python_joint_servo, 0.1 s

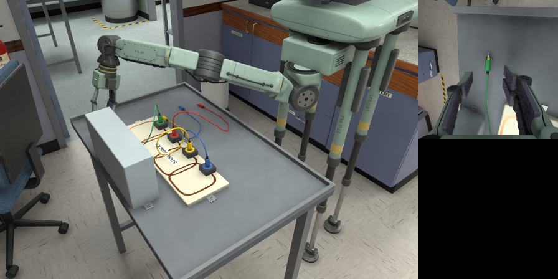R joints 28 114 116 39 73 84 28, 782 -492 905, 34 -1 -94, -94 2 -34, 52. Torso joints 545. Base. Camera 1191 581 1531, -54 -61 -59, -74 67 -2
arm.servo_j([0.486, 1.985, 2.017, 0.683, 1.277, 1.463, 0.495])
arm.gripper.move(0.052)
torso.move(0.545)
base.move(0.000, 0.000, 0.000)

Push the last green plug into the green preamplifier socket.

arm.servo_j([0.469, 1.959, 2.018, 0.704, 1.290, 1.421, 0.525])
arm.gripper.move(0.026)
